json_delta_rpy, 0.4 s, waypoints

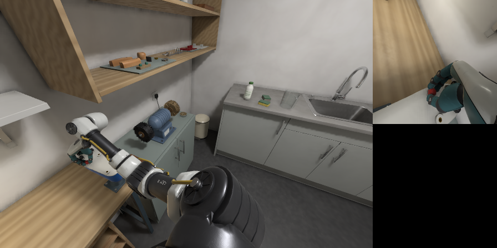R 611 -264 1024, 0 0 -100, 75 66 0, 10, tips 15 34 124, 24 57 126, 6 60 125, -10 40 65, -21 39 58. Base. Camera 29 -85 1535, 31 -74 -60, -92 -39 1

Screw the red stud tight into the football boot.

{"arm": {"position": {"x": 0.7, "y": -0.2, "z": 0.4}, "rotation": {"roll": 0.0, "pitch": -0.5, "yaw": -50.9}, "grip": 0.00, "thumb": {"thumb_x": 1.7, "thumb_y": 13.6, "thumb_z": -4.7}, "index": {"index_x": -1.7, "index_y": -7.9, "index_z": -3.2}, "middle": {"middle_x": -0.8, "middle_y": -8.8, "middle_z": -4.1}, "ring": {"ring_x": 0.0, "ring_y": -0.1, "ring_z": -4.3}, "little": {"little_x": 1.0, "little_y": 0.0, "little_z": -3.0}}, "base": {"forward": -0.1, "left": 0.0, "turn_left": 0.0}}
